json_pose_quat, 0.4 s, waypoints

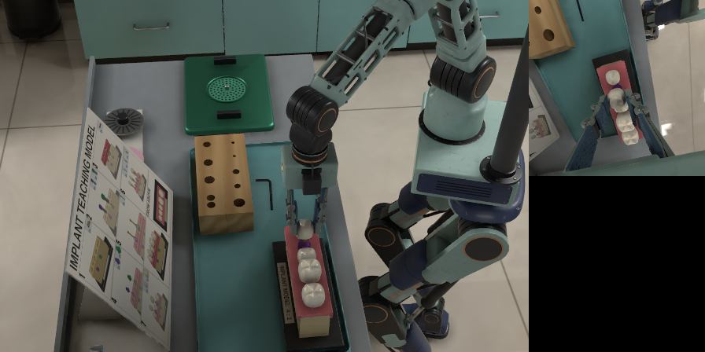R 296 415 166, 1 1 -100, -95 -30 -1, 31. Camera 155 1427 1318, 15 -69 -71, -98 -21 0
{"arm": {"position": [0.296, 0.415, 0.166], "rotation": [0.005, -0.806, 0.592, 0.000], "gripper": 0.031}}

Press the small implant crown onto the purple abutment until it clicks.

{"arm": {"position": [0.296, 0.415, 0.160], "gripper": 0.000}}
